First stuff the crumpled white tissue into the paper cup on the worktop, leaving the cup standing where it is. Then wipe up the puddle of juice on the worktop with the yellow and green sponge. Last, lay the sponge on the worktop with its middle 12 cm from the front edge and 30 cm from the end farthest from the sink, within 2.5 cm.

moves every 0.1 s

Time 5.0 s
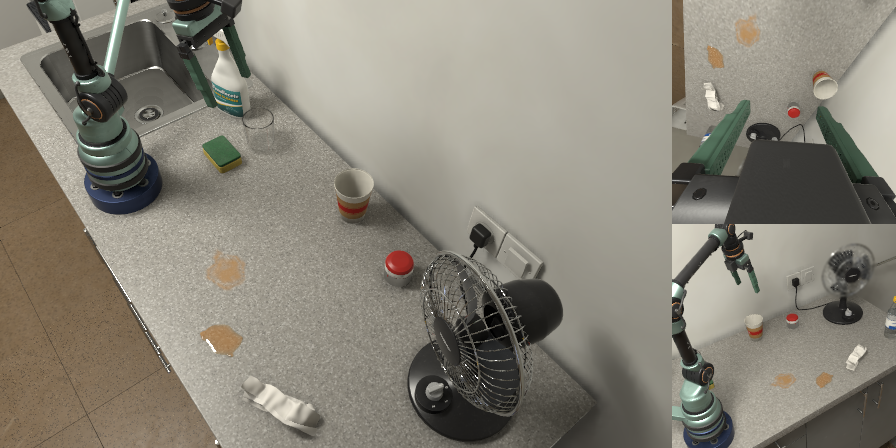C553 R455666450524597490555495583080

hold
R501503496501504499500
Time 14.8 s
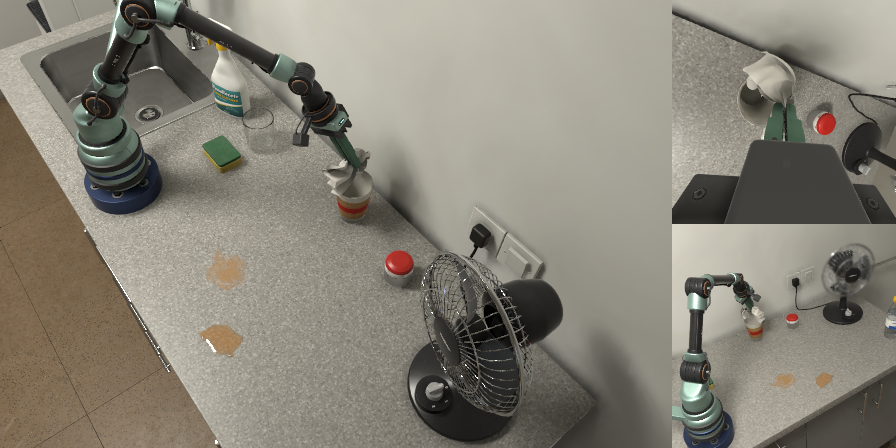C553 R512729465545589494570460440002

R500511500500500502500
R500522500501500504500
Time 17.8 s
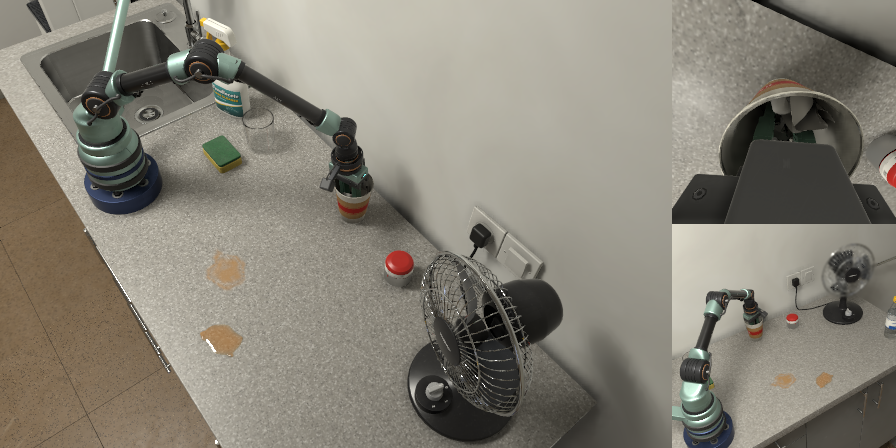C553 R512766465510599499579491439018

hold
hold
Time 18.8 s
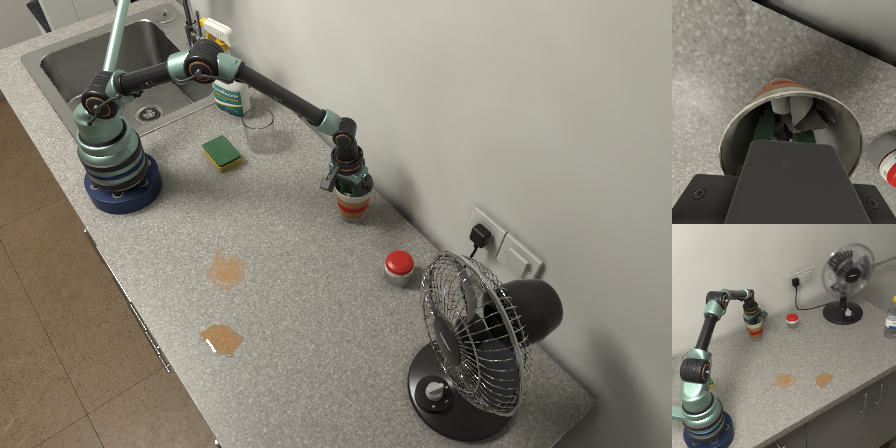C553 R512766465510599499579491439018

hold
hold
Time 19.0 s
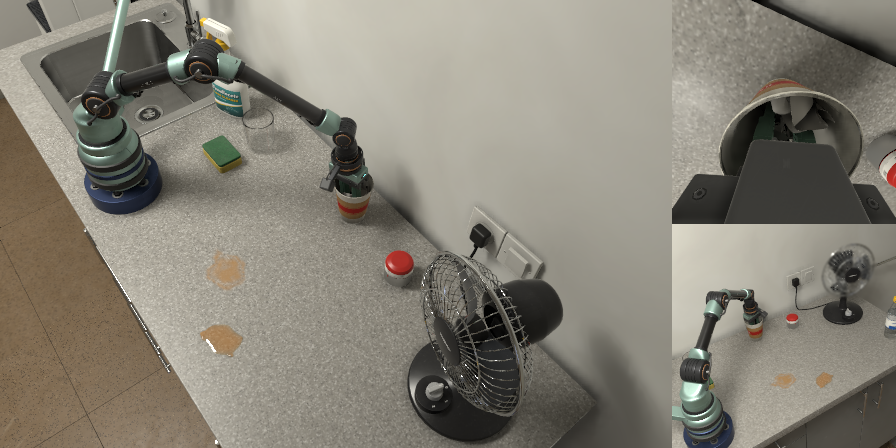C553 R512766465510599499579491439018

hold
hold
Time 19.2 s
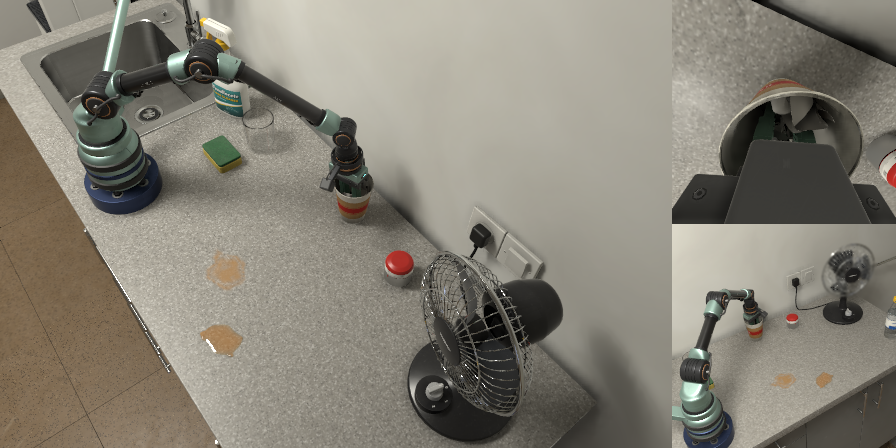C553 R512766465510599499579491439018

hold
hold
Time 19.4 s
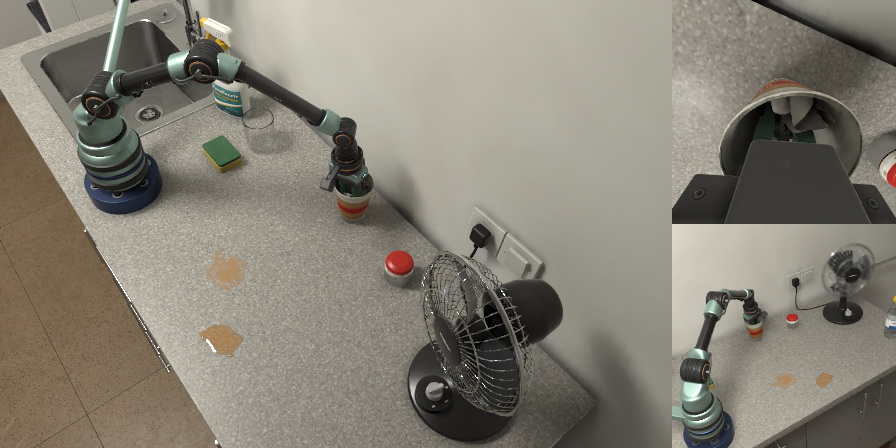C553 R512766465510599499579491439018

hold
hold
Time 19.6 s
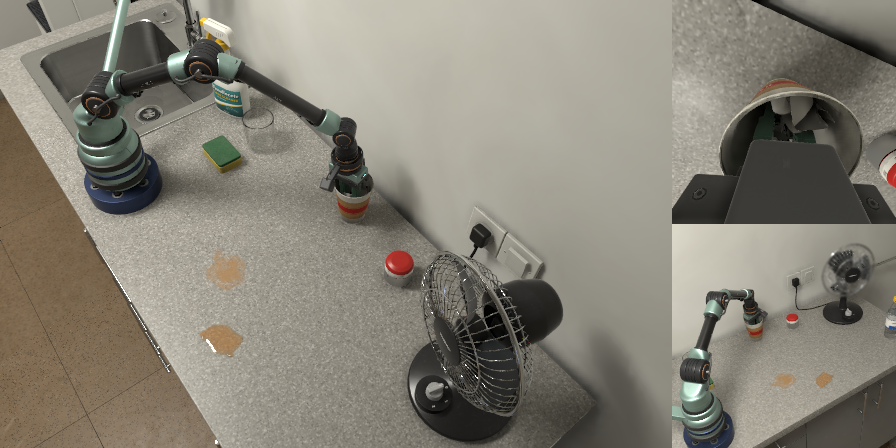C553 R512766465510599499579491439018

hold
hold
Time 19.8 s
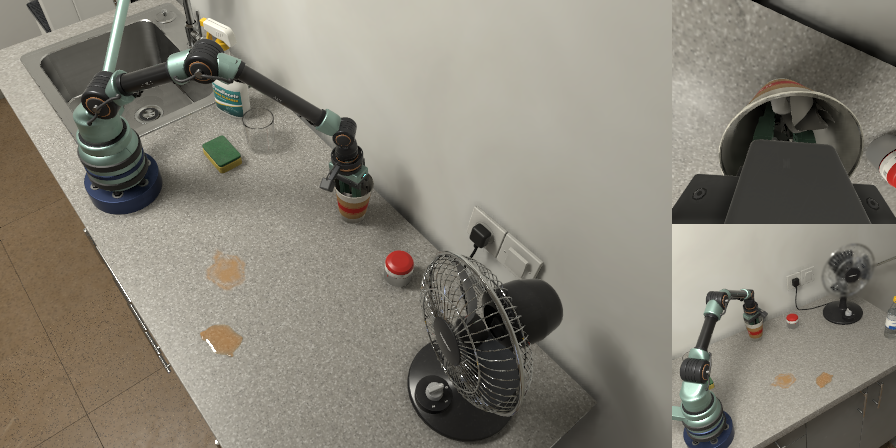C553 R512766465510599499579491439018

hold
hold
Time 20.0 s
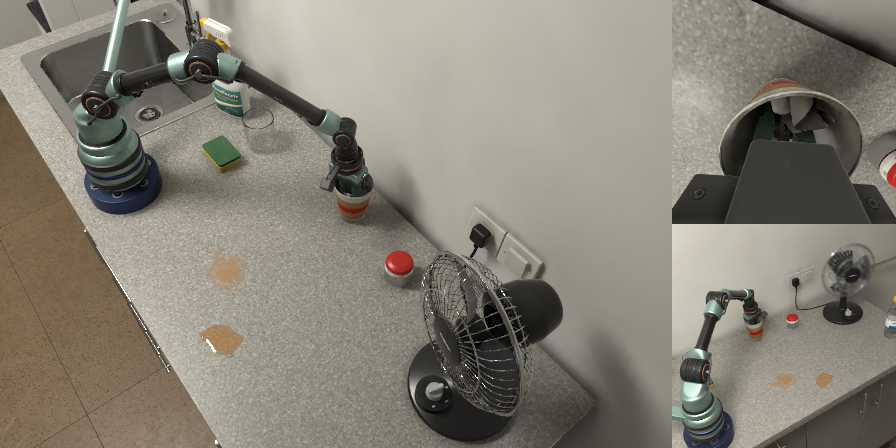C553 R512766465510599499579491439018

hold
hold
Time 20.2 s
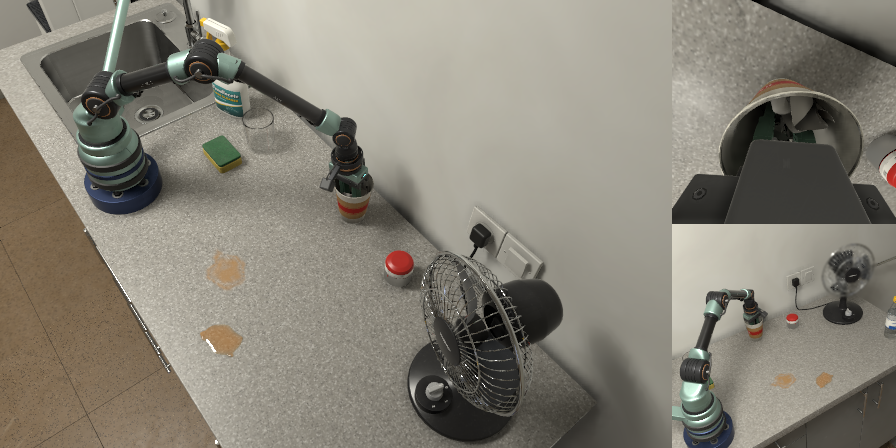C553 R512766465510599499579491439018

hold
hold
